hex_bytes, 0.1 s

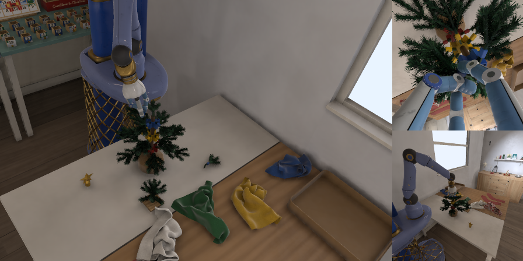R -105 906 1038, 30 95 -8, 93 -31 -18, 10, tips 0 19 121, 9 3 148, -10 3 148. Base. Camera 1211, 9 68 72, 99 -13 0

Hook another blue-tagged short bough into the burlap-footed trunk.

7FE7FA818800800800F14800800800800800800800800800800800800
